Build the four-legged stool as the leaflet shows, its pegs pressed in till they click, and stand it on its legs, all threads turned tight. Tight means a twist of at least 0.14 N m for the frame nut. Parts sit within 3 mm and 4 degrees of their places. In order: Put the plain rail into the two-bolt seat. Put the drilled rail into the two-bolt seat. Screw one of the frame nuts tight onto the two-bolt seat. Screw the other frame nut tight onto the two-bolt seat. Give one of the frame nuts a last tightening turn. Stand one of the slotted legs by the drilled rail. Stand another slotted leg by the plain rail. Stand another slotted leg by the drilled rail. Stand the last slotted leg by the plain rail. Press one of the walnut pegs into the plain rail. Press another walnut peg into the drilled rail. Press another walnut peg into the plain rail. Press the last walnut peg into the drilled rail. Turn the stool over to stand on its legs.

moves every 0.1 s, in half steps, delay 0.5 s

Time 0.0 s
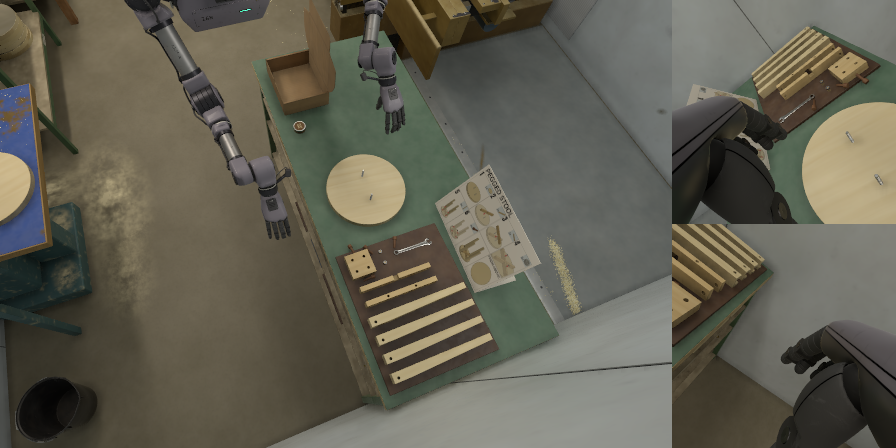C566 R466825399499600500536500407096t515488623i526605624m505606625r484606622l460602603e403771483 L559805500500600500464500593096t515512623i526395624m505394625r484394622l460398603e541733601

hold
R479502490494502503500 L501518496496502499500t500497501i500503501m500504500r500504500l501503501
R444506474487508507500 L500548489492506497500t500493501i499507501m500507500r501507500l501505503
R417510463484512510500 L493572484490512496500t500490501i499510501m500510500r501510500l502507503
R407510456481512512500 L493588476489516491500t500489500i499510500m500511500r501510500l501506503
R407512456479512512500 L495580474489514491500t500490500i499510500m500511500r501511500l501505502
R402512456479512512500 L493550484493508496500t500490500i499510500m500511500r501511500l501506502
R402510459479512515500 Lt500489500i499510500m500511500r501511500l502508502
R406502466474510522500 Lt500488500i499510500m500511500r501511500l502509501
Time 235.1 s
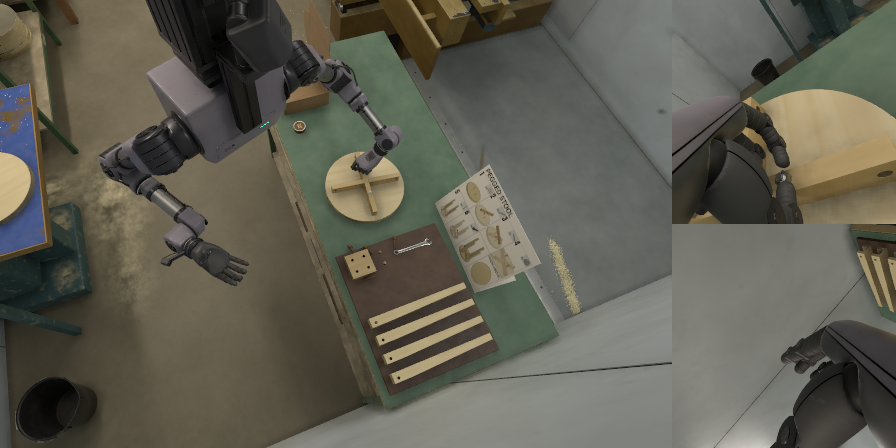C566 R434759334549417472568556453096t515488623i526605624m505606625r484606622l460602603e343772422 L546872483500600500587500549005t517466608i522437609m505456563r488458556l472461551e512775521

Lt499502500m500501507r500501506l500501505
Lm500500505r500501505l500501504
Lm500499504
Li500500501r500500502l500500502
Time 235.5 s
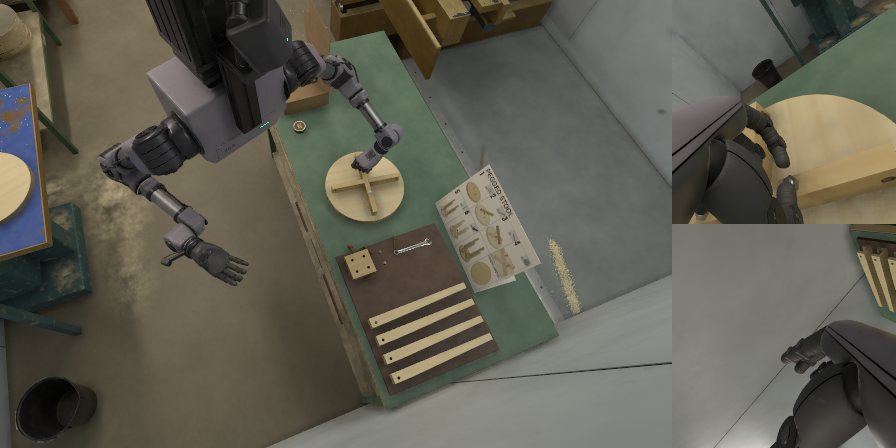C566 R434759334549417473568556453096t515488623i526605624m505606625r484606622l460602603e343772422 L546867483500600501587500549005t517467608i522438609m505456563r488458556l472461552e513772525

Lt499503504i500496506m500500505r500500502
Lt499514513i501483515m500497521r500502513l500502506
Lt499528516i503467515m500477542r500491539l500499527
Lt500534511i503467509m500445545r497455554l496475546
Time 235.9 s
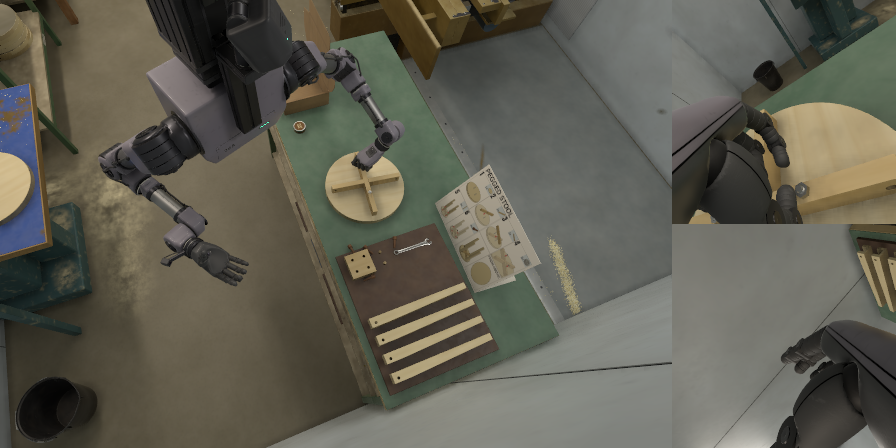C566 R434759334549417473568556453096t515488623i526605624m505606625r484606622l460602603e343772422 L546863483500600500587500549007t516469608i522437609m505457572r489460563l473462558e515768528

Lt501529503i502476500m500447529r495435541l489445540
Li501489498m500462509r495444516l488442517
Lm500482500r498476500l492463499
Lm500492499r499491498l496483494
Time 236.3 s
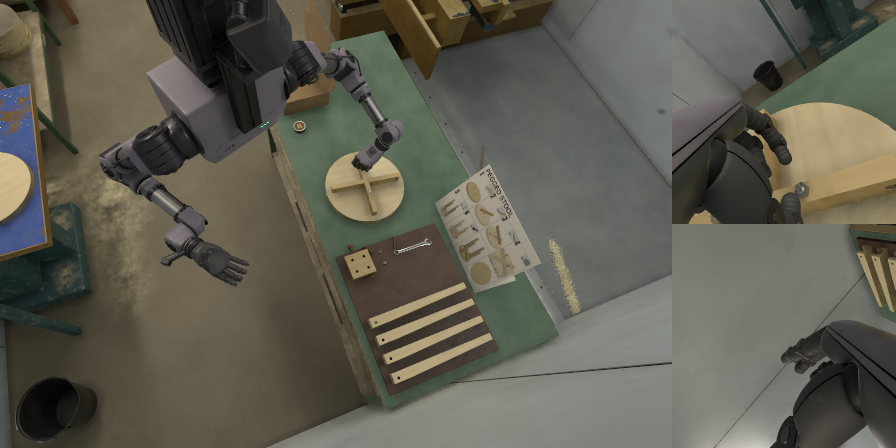C566 R434759334549417472568556453096t515488623i526605624m505606625r484606622l460602603e343772422 L546863483500600500587500549022t515478617i523426621m505457588r489462573l473464563e515768528

hold
L501496496501496501500t499495501i500502500m500501499r500500499l500499499
L502478470501476510500t499491501i500505501m500505500r501506500l501504502
L504460443503454520500t500489501i499507501m500508500r501510500l501506503
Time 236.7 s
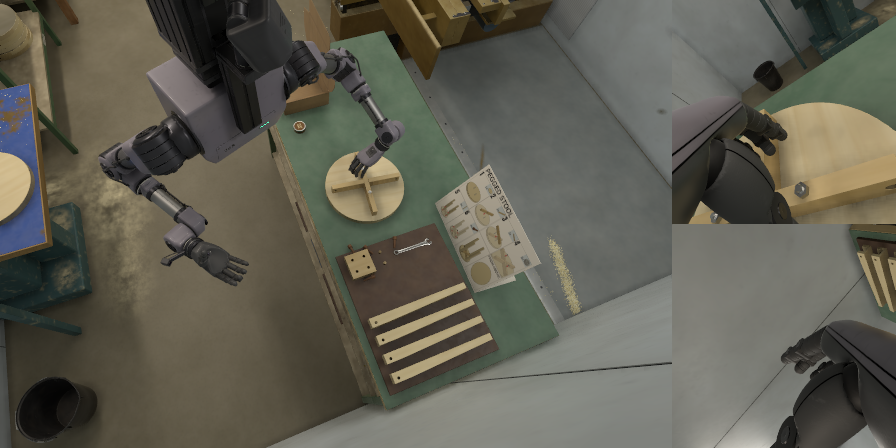C566 R434759334549417472568556453096t515488623i526605624m505606625r484606622l460602603e343772422 L546863483500600500587500549096t515511623i526395625m505400626r484399623l463410608e515768528

L507466427502444523500t500489500i499509500m500510500r501510500l501507503
L507484418504442521500t500489500i499510500m500511500r501511500
L507494415504440521500t500489500i499510500m500511500r501510500l501505502
L508496417503440520500t500489500i499510500m500511500r501511500l501507502
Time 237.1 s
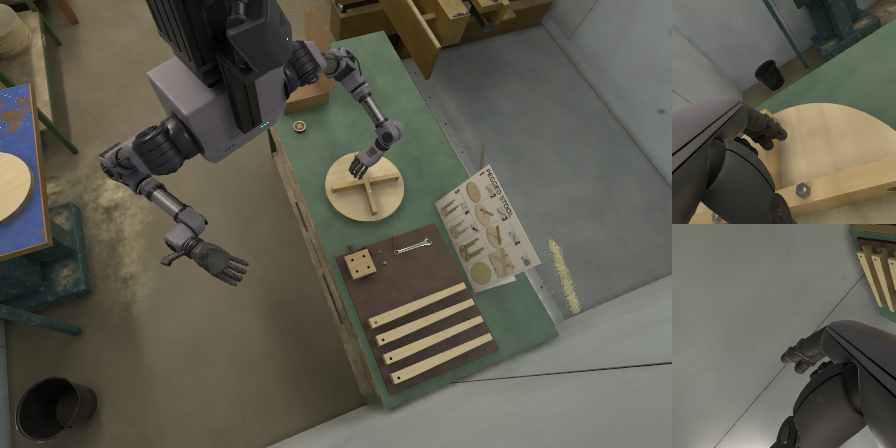C566 R434759335549417472568556453096t515488623i526605624m505606625r484606622l460602603e343772422 L546862482498600501585501552096t515509624i526396625m505395625r484396621l461401604e515768528

L510496418503440520500t500493500i499511500m500511500r501511500l502509502
L510496418503440520500t500495500i499511500m500511500r500505500l502510501
L510496418500440520500t500497500i500505500m500505500r500505500l501505500
L508498425498446518500t500497500i500504500m500504500l501503500
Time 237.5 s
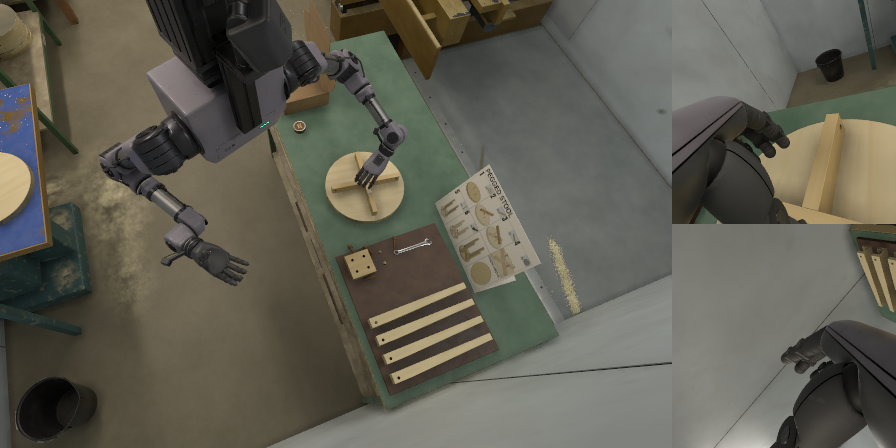C566 R434759334549417472568556453096t515488623i526605624m505606625r484606622l460602603e343772422 L547856466482598500555510583072t515495624i525408625m505408625r485410622l462408608e518768526

L505500456500466511500t500501500i500501500m500501500l501503500
L502500484t500494499i500505499m500503499
Lt500499500i500501500m500501500l500499500
Lt500496500i500502500m500501500l500501500
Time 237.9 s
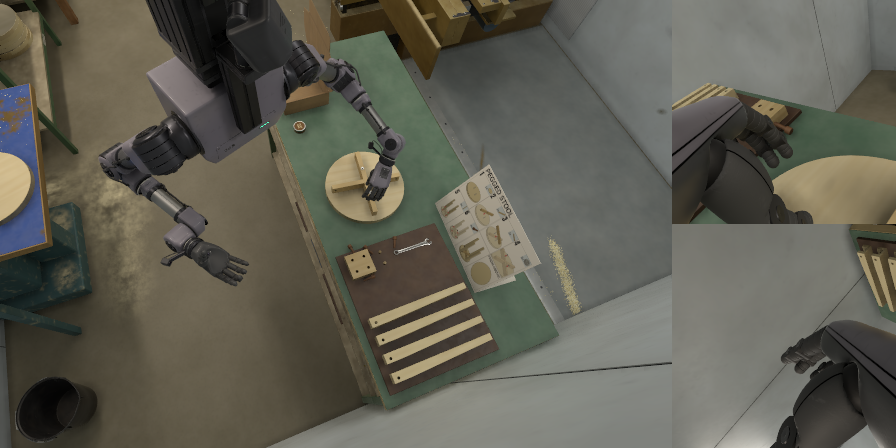C566 R434759334549417472568556453096t515488623i526605624m505606625r484606622l460602603e343772422 L548855447468594491510513599049t515486624i523421625m505421625r486420622l465419610e515774521

Lt500501500i500499500
Lt500501500i500499500 B507501493
B519502482
Lm500499500 B532504470
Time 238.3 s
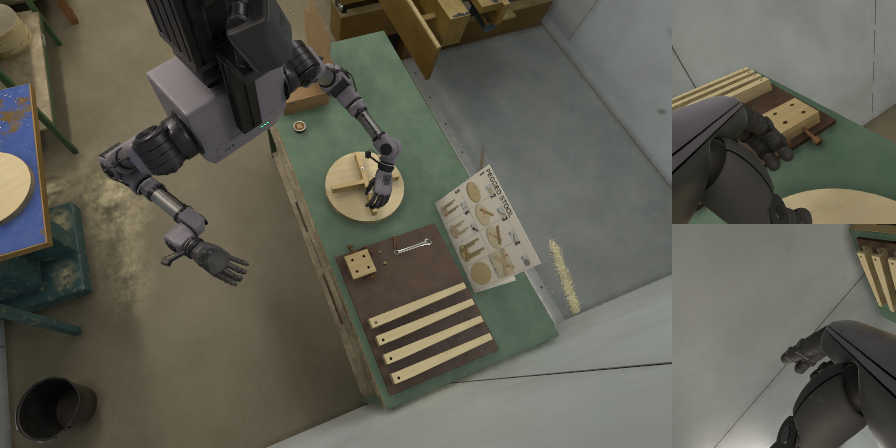C566 R434759335549417472568556453096t515488623i526605624m505606625r484606622l460602603e343772422 L549855439464592483489513598043t515482624i523425625m505424625r487423622l466422610e511778518

B544505459
B552505451
B559505444
B561505442
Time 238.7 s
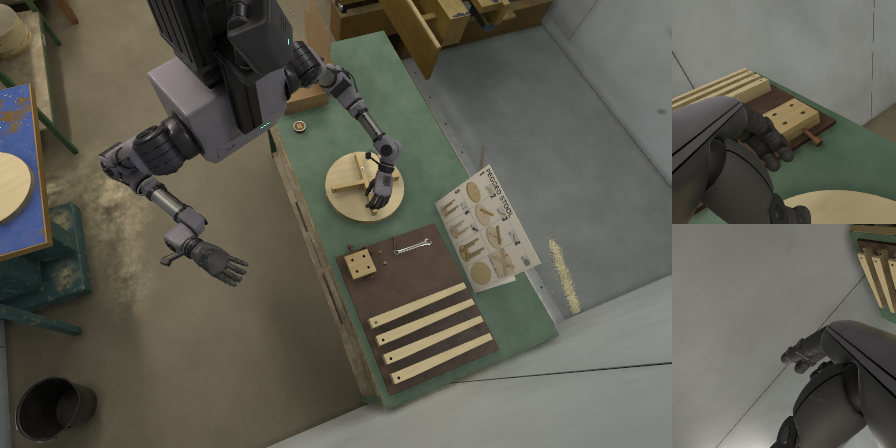C566 R434759334549417472568556453096t515488623i526605624m505606625r484606622l460602603e344772422 L549855438464592484490513599043t515482624i523424625m505424625r487423622l466423610e513778517

B560505442
B556505447
B548505454
B539504462
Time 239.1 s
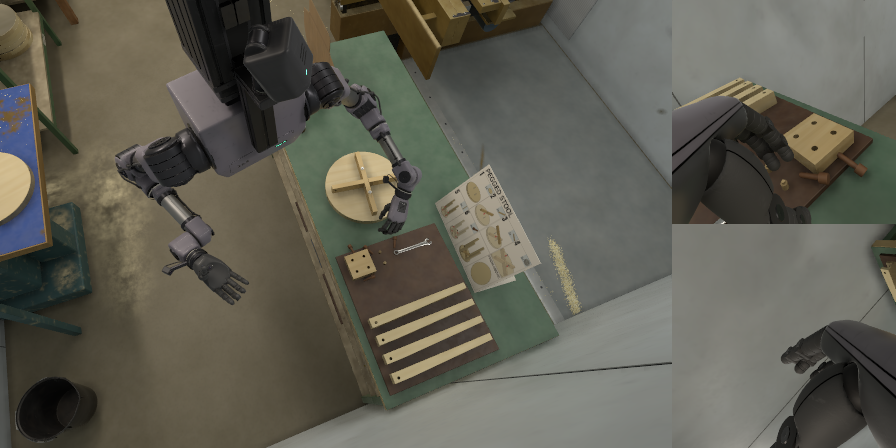C566 R435759320545417466561556444096t515488623i526605624m505606625r484606622l460602603e355772421 L564855407462592489504514599044t515483624i523424625m505423625r487423622l466423610e534778495

B528503473
B514502487
hold
hold
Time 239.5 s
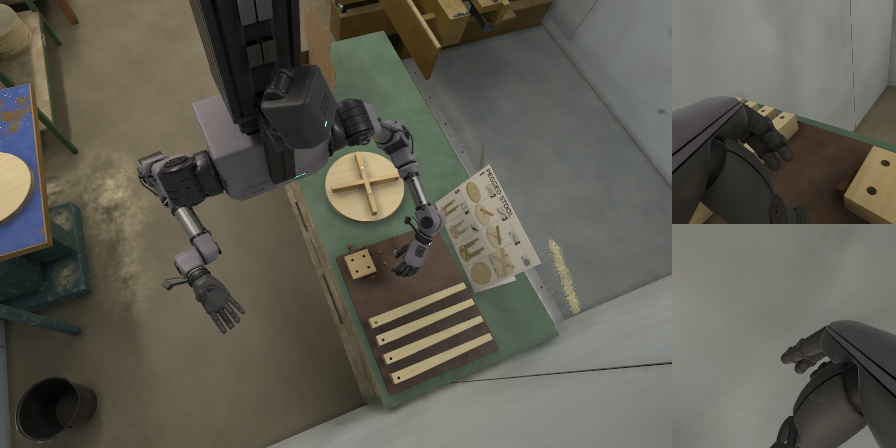C566 R433759304538417459550556434096t515488623i526605624m505606625r484606622l460602603e372772416 L575855367461592495520514597044t515483624i523424625m505423625r487423622l466423610e561778458

hold
hold
hold
hold
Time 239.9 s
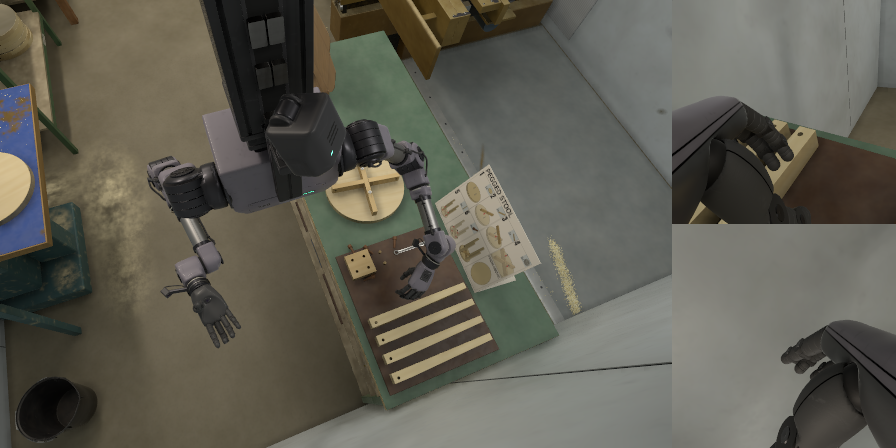C566 R432759297535417456546556431096t515488623i526605624m505606625r484606622l460602603e380772413 L578855350461592498527514595044t515483624i523424625m505423625r487423622l466423610e572778438

L521502482504480504500
L544506462508458509500
L552506456510450510500
L550506457508450511500
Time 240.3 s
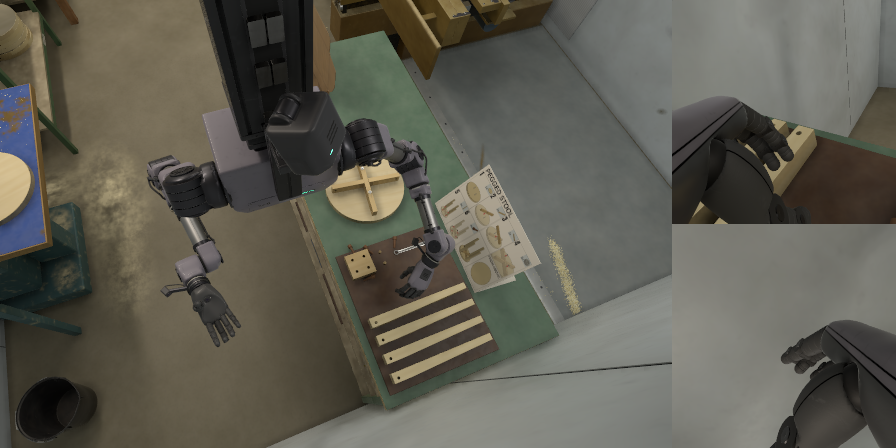C566 R432759298535417456546556431096t515488623i526605624m505606625r484606622l460602603e380772413 L577855351461592498527514595044t515483624i523424625m505423625r487423622l466423610e572778439

L550508457507452513500
L549512461507454513500
L533528476504470507500
L513544490501488501500
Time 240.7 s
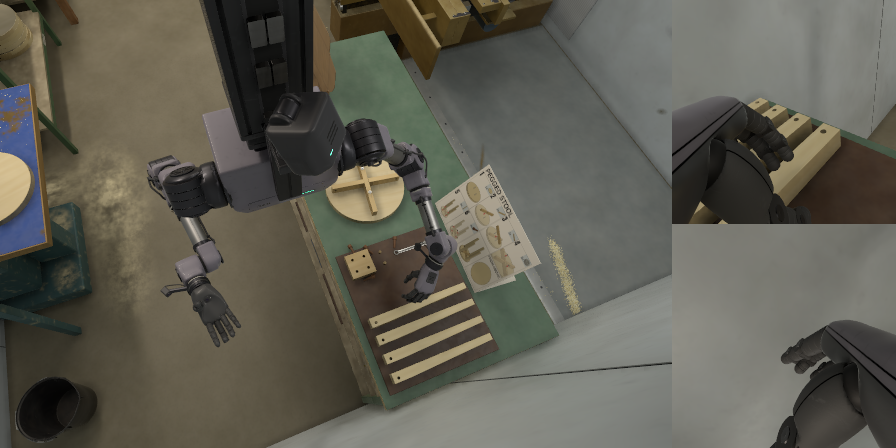C566 R432759298535417456546556431096t515488623i526605624m505606625r484606622l460602603e380772413 L584856346457590494507510599044t515483624i523424625m505423625r487423622l466423610e572779437

L500532497
hold
L501500501
hold
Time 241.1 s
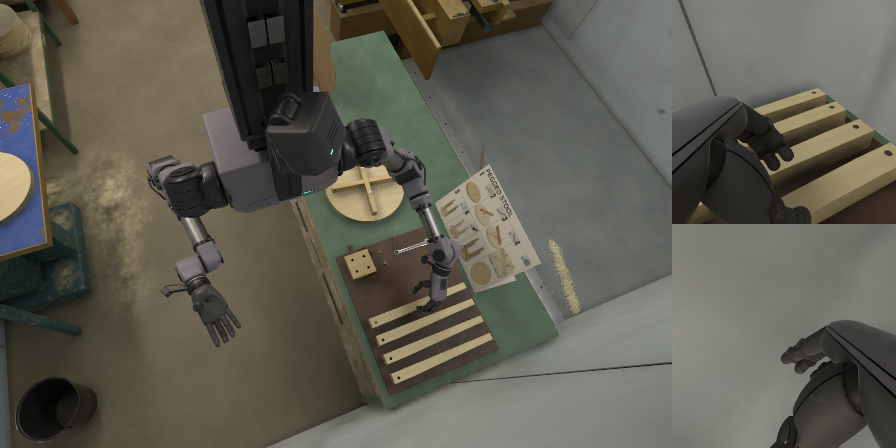C566 R432759297535417456546556431096t515488623i526605624m505606625r484606622l460602603e380772413 L594858337453586483472504596044t515483624i523424625m505423625r487423622l466423610e571782431

L500504500
L500518500
L500536500500498500500
L500542500
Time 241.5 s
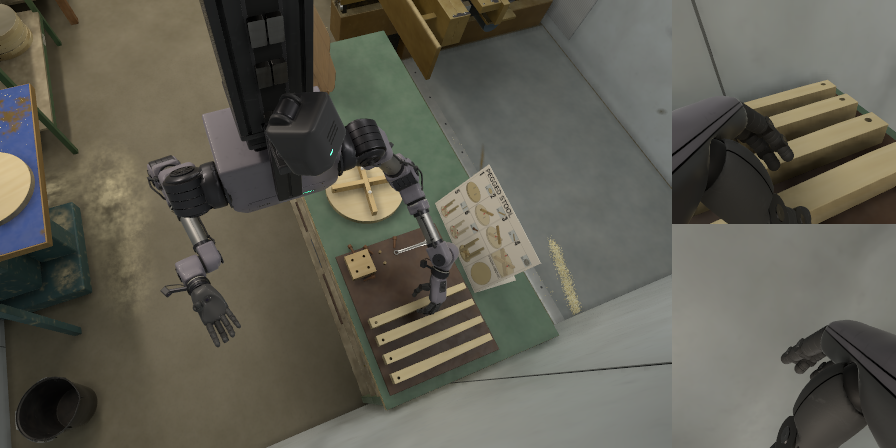C566 R432759298535417456546556431096t515488623i526605624m505606625r484606622l460602603e380772413 L594863336453586482470503595044t515483624i523424625m505423625r487423622l466423610e569785426

L500540500
L500538500500500497500
L500536500
L500522500
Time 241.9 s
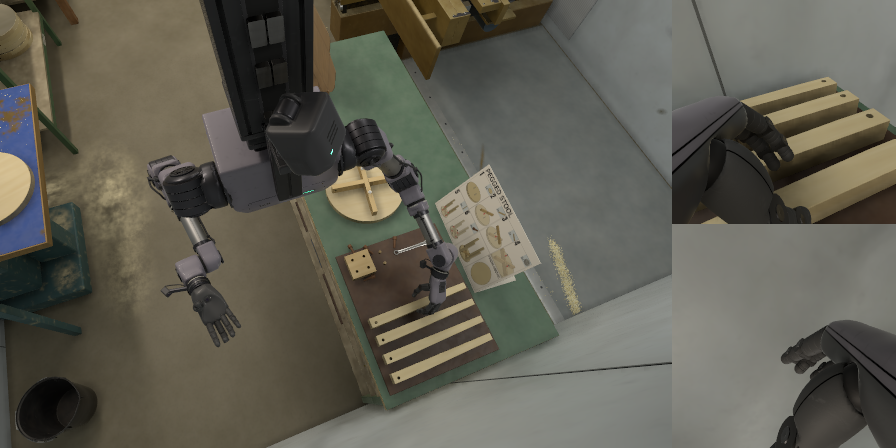C566 R432759298535417456546556431096t515488623i526605624m505606625r484606622l460602603e380772413 L594866336453587482470503595044t515483624i523424625m505423625r487423622l466423610e568786425

hold
hold
hold
Lt500497500i500503500m500503500r500503500l500502500
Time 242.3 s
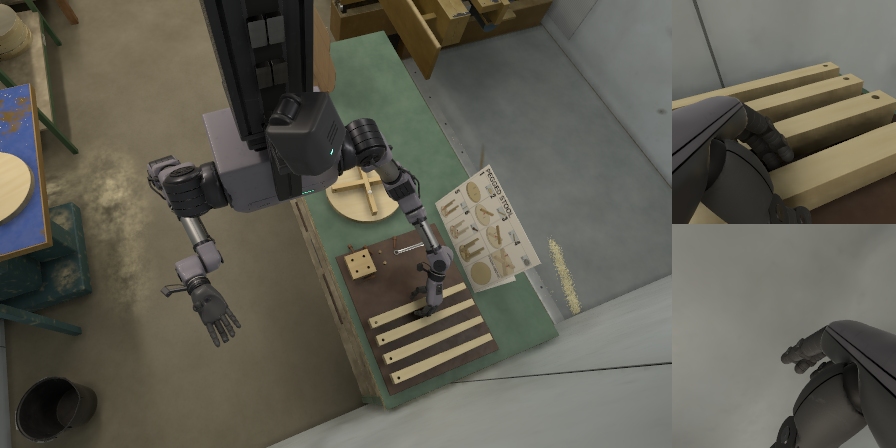C566 R432759298535417456546556431096t515488623i526605624m505606625r484606622l460602603e380772413 L594875336454587482469504595044t515483624i523424625m505423625r487423622l466423610e567788419

Lt500495500i500504500m500504500r500505500l501503500
Li500504500m500504500
L500502500t500496500i500504500m500504500r500505500l501503500
Lt500496500i500504500m500504500r500505500l501503500
Li500499500m500504500r500505500l501503500
Lt500496500m500499500r500505500l501504500
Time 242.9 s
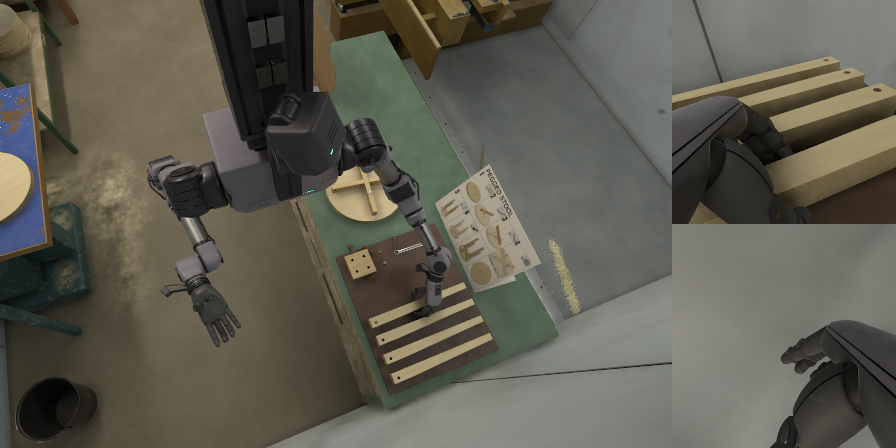C566 R432759298535417456546556431096t515488623i526605624m505606625r484606622l460602603e380772413 L594877336454587482469504595043t515482624i523424625m505424625r487423622l466423610e566789416

Lt500496500m500499500r500505500l501504500
Lt500496500r500500499l501505500
Lt500494499i500504500m500503500r500502499l500502500
Lt502480494i499512498m500507499r500504499
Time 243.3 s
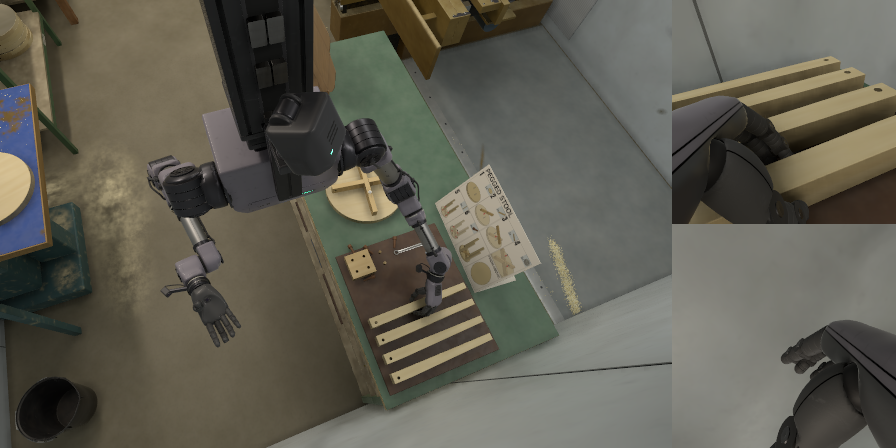C566 R432759297535417456546556431096t515488623i526605624m505606625r484606622l460602603e380772413 L594877336454587482469504595033t515477624i523428625m505429625r487430622l467427610e566789416

Lt503468487i499518496m500510497r500504499
Lt504465485i499518495m500510496r500505499
Lt504465484i498519494m500512496r500506498l500501500
Ll501503500
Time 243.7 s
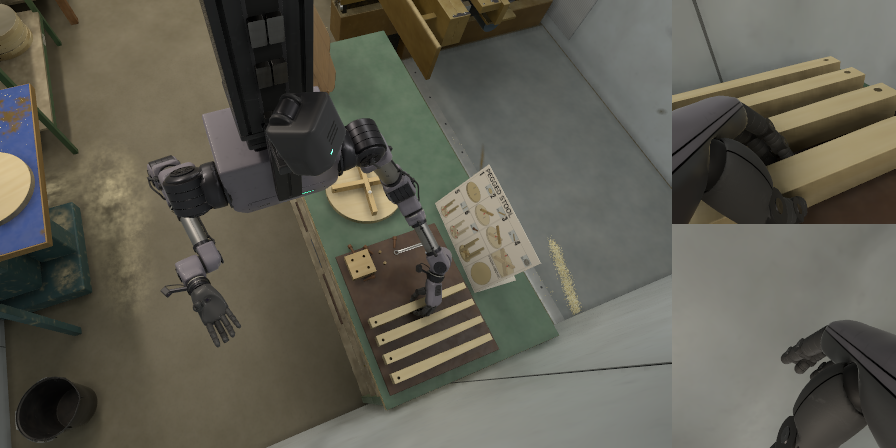C566 R432759297535417456546556431096t515488623i526605624m505606625r484606622l460602603e380772413 L594877336454587482469504595031t515474625i523426625m505429625r487433622l468432610e566789416

Li498520494
hold
L501482499
L503448500
L501424501
L501418501
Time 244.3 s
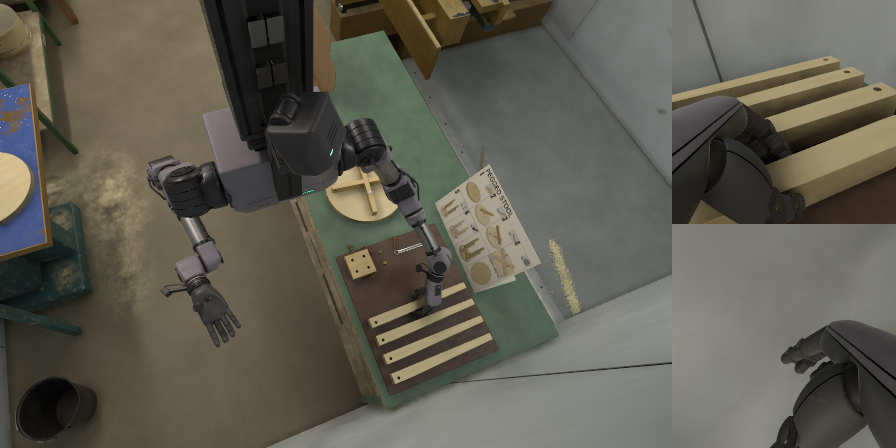C566 R432759298535417456546556431096t515488623i526605624m505606625r484606622l460602603e380772413 L594877336454587482469504595026t515471624i523429625m505431625r487433621l468434610e566789416

L499438499
L500468497
hold
L500500500
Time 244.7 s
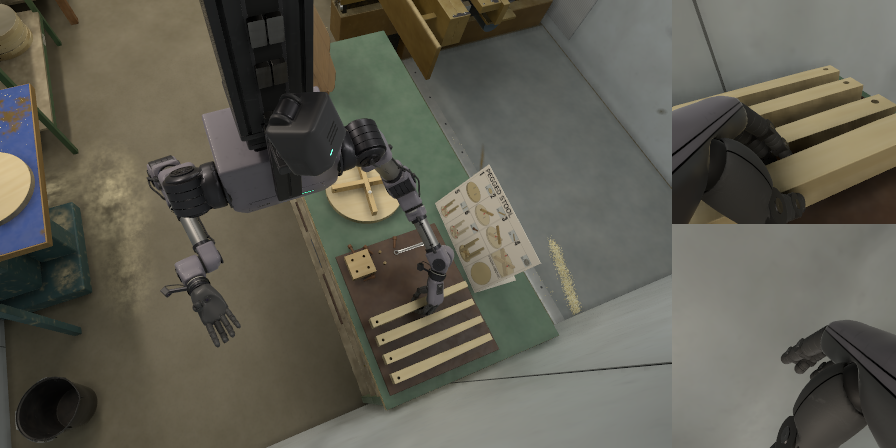C566 R432759298535417456546556431096t515488623i526605624m505606625r484606622l460602603e380772413 L595869336454587482469504595026t515471624i523429625m505431625r487433621l468435610e567788421

hold
hold
L500496500
R500490500e500490500 L501488499e501488501
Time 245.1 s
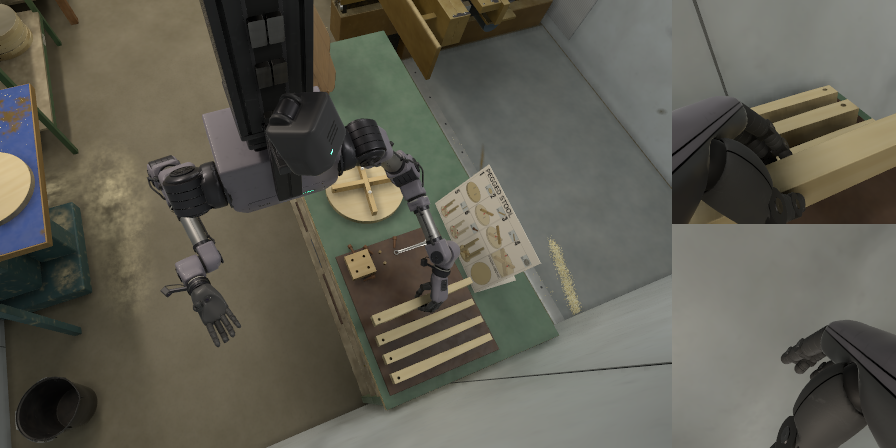C566 R432759298535417456546556431096t515488623i526605624m505606625r484606622l460602603e380772413 L594859336454587482469504595026t515471624i523429625m505431625r487433621l468435610e569784429

R500472500e500472500 L503472500e501472499
R500458500e499458499 L501456499e501458501
R500454500e497456500 L500452500e501454504
R500454500e497458500 L500454500e501458504
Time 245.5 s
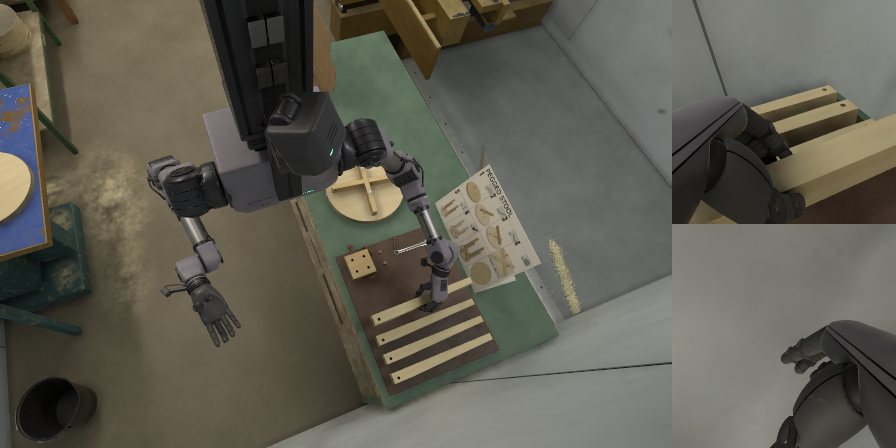C566 R432759298535417456546556431096t515488623i526605624m505606625r484606622l460602603e380772413 L594859336454587482469504595026t515471624i523429625m505431625r487433621l468435610e569784429

R500462500e500462500 L500462500e500460500
R500478500e506472500 L500476500e499472496
R500494500
hold
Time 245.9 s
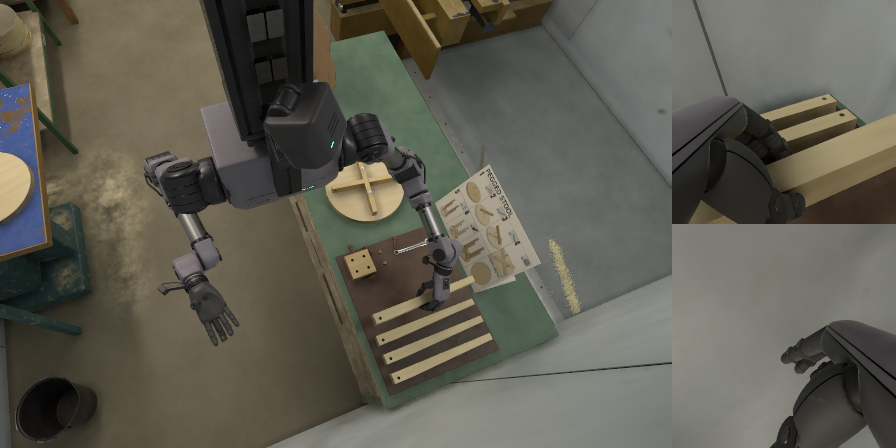C566 R432752298535417456546556431096t515488623i526605624m505606625r484606622l460602603e380767413 L594852336454587482469504595026t515471624i523429625m505431625r487433621l468435610e570778429

hold
L503498500
hold
L500494514508494506500
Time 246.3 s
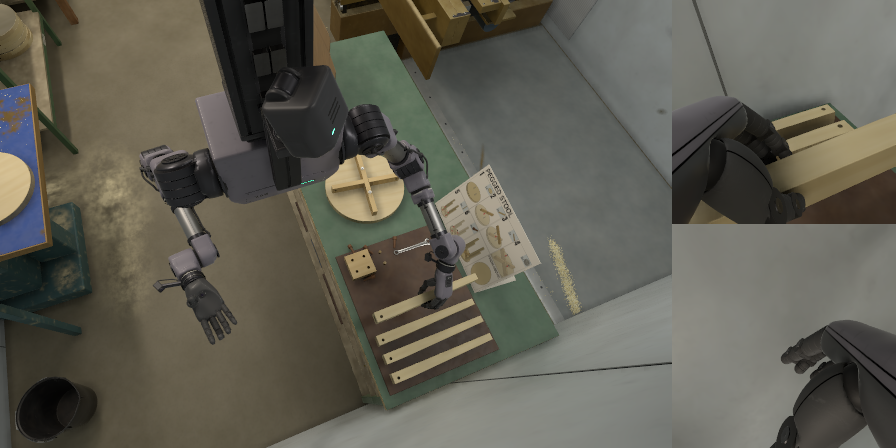C566 R432745298535417456546556431096t515488623i526605624m505606625r484606622l460602603e380758413 L594845336454587482469504595026t515471624i523429625m505431625r487433621l468435610e570770429

L499488540524484519500
L499486557535478525500
L500486561539476526500
L498486561539474526500t504466485m500513495l499501499
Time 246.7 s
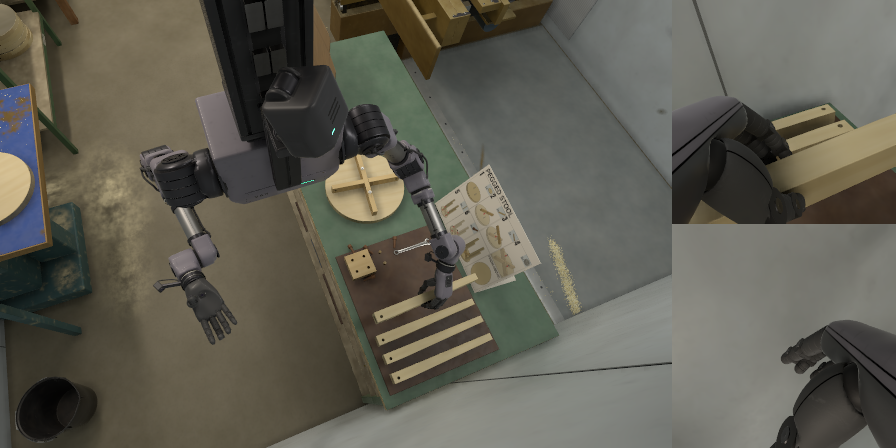C566 R432746298535417456546556431096t515488623i526605624m505606625r484606622l460602603e380758413 L594846336454587482469504595026t515471624i523429625m505431625r487433621l468435610e569770429

L495484561539474523500
L493484559539474520500l499502499
L495486558539474520500l499502500
L495484558539474520500l499501500
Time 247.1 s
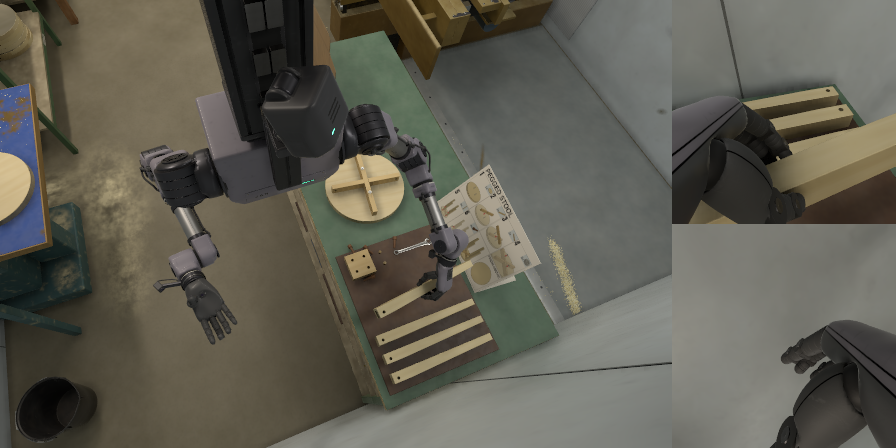C566 R432746298535417456546556431096t515488623i526605624m505606625r484606622l460602603e380758413 L594843346444582492459481589026t515471624i523429625m505431625r487433621l468435610e571767434

L493484559541474519500l499501500
L491484556541474516500l499501500
L489484558541472516500l499501500
L492484558542472515500l499501500
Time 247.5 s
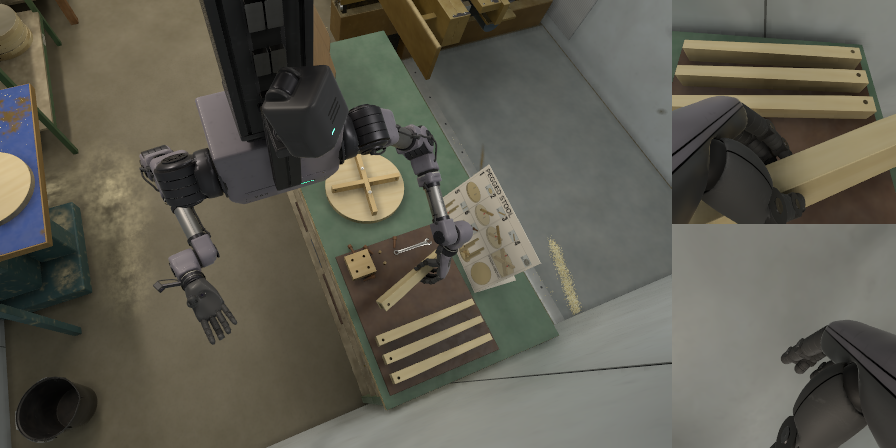C566 R432746298535417456546556431096t515488623i526605624m505606625r484606622l460602603e380758413 L592840359431572502449449569026t515471624i523429625m505431625r487433621l468435609e576761441

L491482559542474515500l499502500
L488482556542474515500l499502500
L489484558544474513500l499502500
L488484556542474512500l499502500
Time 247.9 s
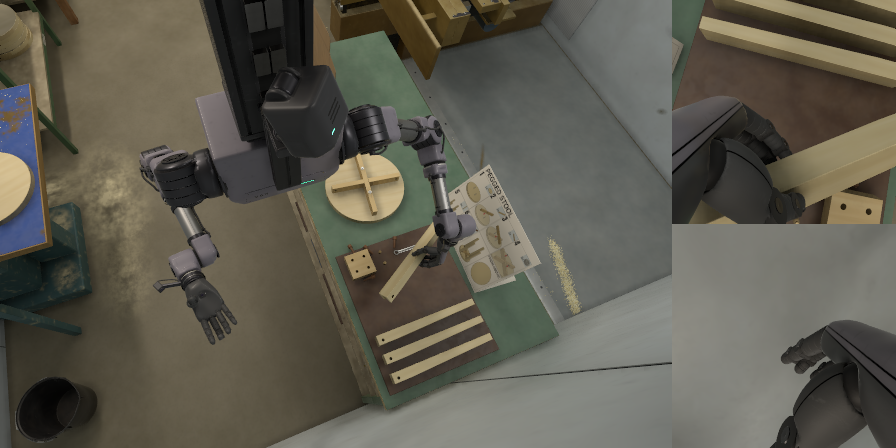C566 R432746298535417456546556431096t515488623i526605624m505606625r484606622l460602603e380758413 L589836373421561507446425538026t515471624i523429625m505431625r487433621l468435609e581753446

L486482558542474512500l499502500
L486482558544474513500l499502500
L486482558544474513500l499501500
L486482558542474512500l498501500
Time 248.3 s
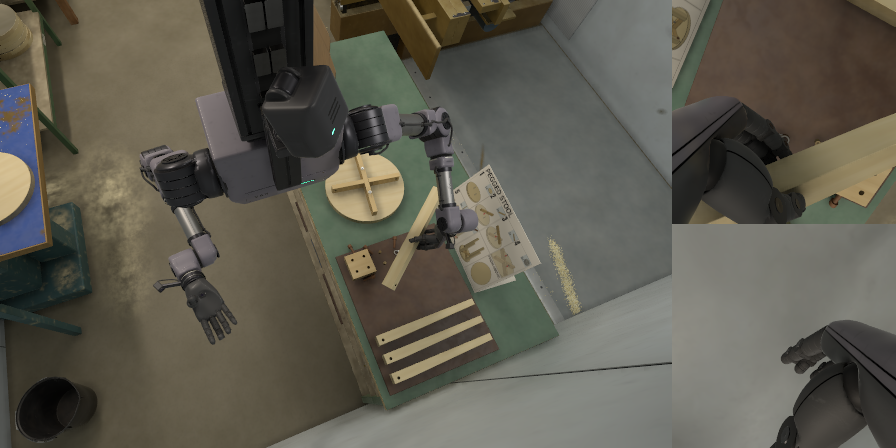C566 R432746298535417456546556431096t515488623i526605624m505606625r484606622l460602603e380758413 L587833386413549507451413500026t515471624i523429625m505431625r487433621l468435609e585746448

L486482558544474511500l498501500
L485482559545474509500l498501500
L485482556544474511500t503466486l498501500
L485482559544474511500l498501500
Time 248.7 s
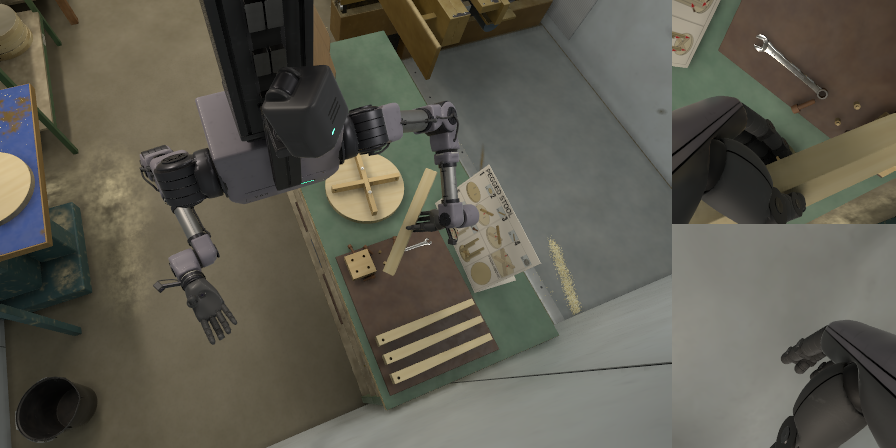C566 R432746298535417456546556431096t515488623i526605624m505606625r484606622l460602603e380758413 L583829399408539503463415462026t516471624i523429625m505431625r487433621l468435610e588740450

L485480559544474511500l498501500
L485480559545474509500l498501500
L484482558545476509500l498501500
L482482559545476509500l498501500
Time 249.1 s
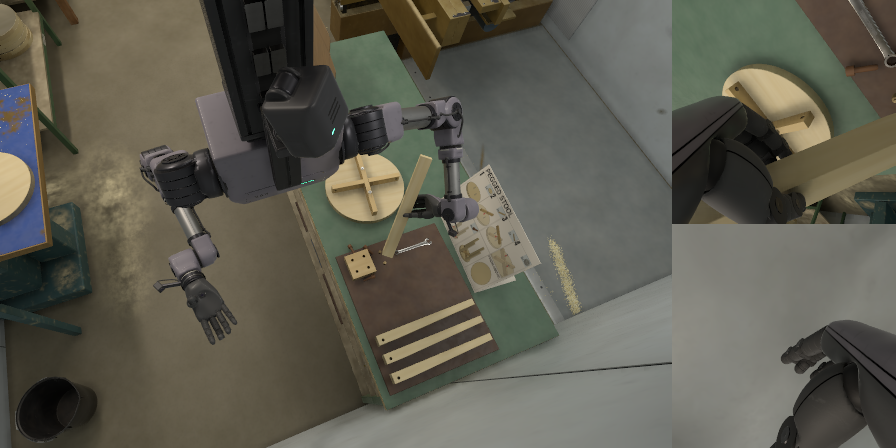C566 R432746298535417456546556431096t515488623i526605624m505606625r484606622l460602603e380758413 L580825411406533495480431430026t516471624i523429625m505431625r487433621l468435610e591735451

L484482558544476508500l498501500
L486492552540478506500l498501500
L491512537527486505500l498501500
L493518521515492504500l498501500
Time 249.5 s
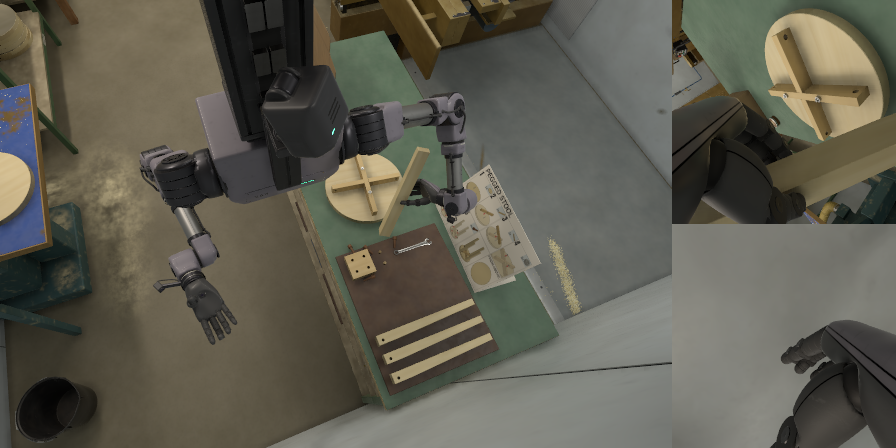C566 R432746298535417456546556431096t515488623i526605624m505606625r484606622l460602603e380758413 L576821424405529486501459409026t516471624i523429625m505431625r487433621l468435610e592732452

L496510507506496503500l498501500
Ll498501500
Ll498501500
Lt502466485l498501500
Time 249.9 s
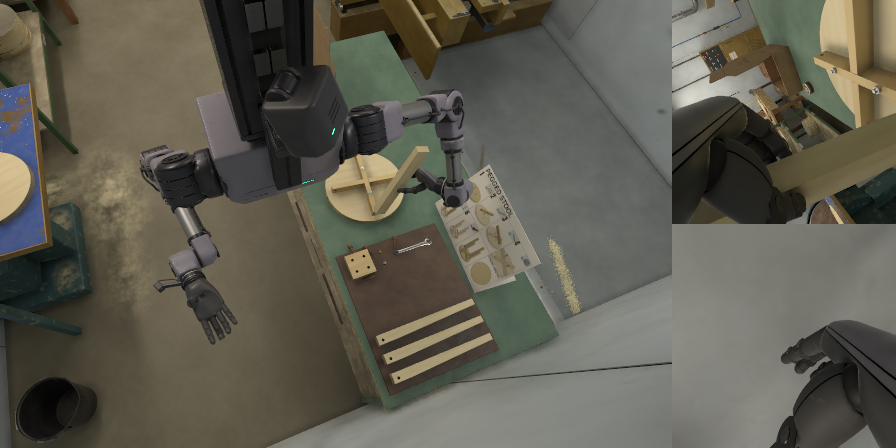C566 R432746298535417456546556431096t515488623i526605624m505606625r484606622l460602603e380758413 L573819435407530479519489402026t516471624i523429625m505431625r487433621l468435610e590731454

L501504499497502500500l498501500
L503516497496502501500l498501500
L503522497496500501500l498501500
L499520496497500500500l498501500
L496512499l498501500
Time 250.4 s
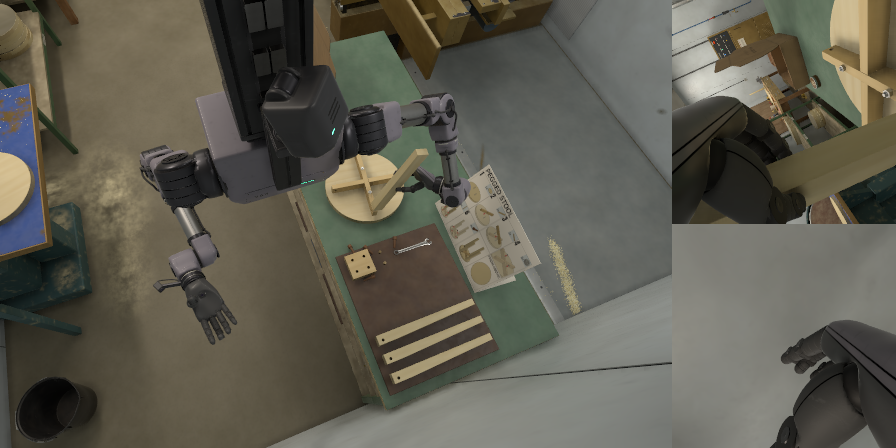C566 R432746298535417456546556431096t515488623i526605624m505606625r484606622l460602603e380758413 L572821437407529477522494403026t516471624i523429625m505431625r487433621l468435610e586737455

L490504498l498501500
L483498497501500496500l498501500
L477494494503500489500l498501500
L470492492505500482500l498501499
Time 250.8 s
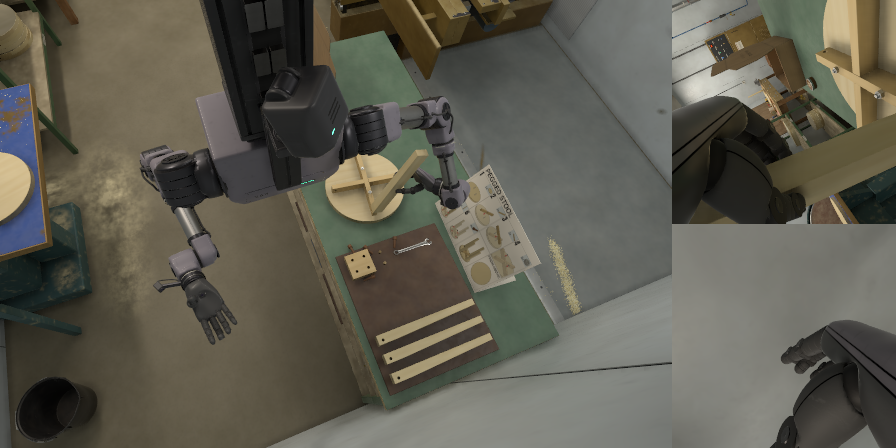C566 R432746298535417456546556431096t515488623i526605624m505606625r484606622l460602603e380758413 L572824436407528477521491403026t515471624i523430625m505431625r487433621l468435610e584741455

L468492492505500479500l498501499
L468494492505500482500l498502500
L473496493504500485500i499519494l497500500
L480500494504500487500l497500500
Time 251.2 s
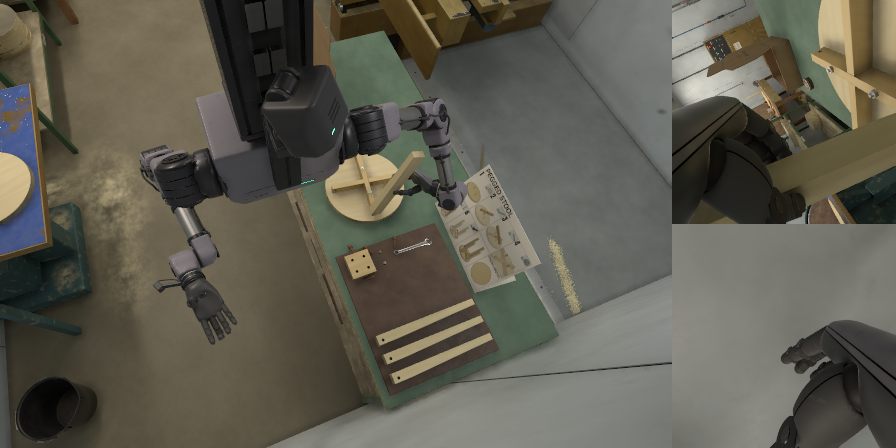C566 R432746298535417456546556431096t515488623i526605624m505606625r484606622l460602603e380758413 L570825436407530478521491403026t515471624i523430625m505431625r487433621l468435610e582742455

L490504498l497501500
L497504500
hold
hold
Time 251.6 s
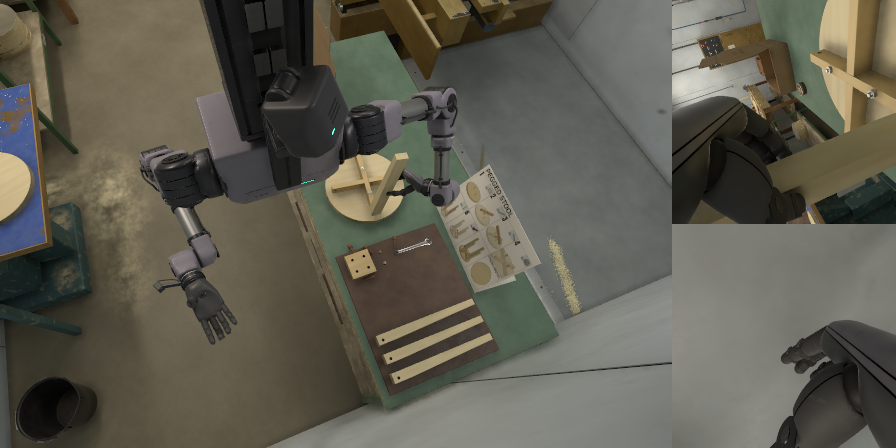C566 R432746298535417456546556431096t515488623i526605624m505606625r484606622l460602603e380758413 L563825434412544479519491402026t515471624i523430625m505431625r487433621l468435609e587731458

hold
hold
hold
hold
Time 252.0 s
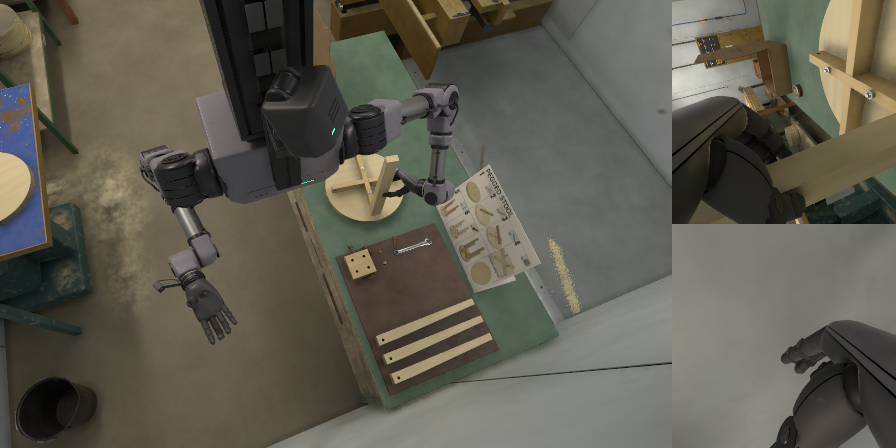C566 R432746298535417456546556431096t515488623i526605624m505606625r484606622l460602603e380758413 L561826433415549480519492402026t515471624i523430625m505431625r487433621l468435609e587730459

L501502501
L500512503500498500500
L500522503
L500524506
L500524506
L500518506500498500500
L500514503
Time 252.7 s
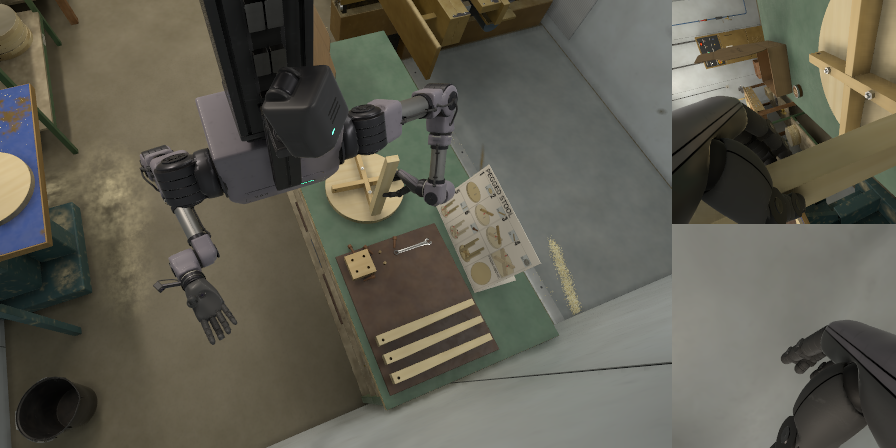C566 R432746298535417456546556431096t515488623i526605624m505606625r484606622l460602603e380758413 L561826434415549480519492402026t515471624i523430625m505431625r487433621l468435609e587730459

L501510501
L500508500
L500504500
hold
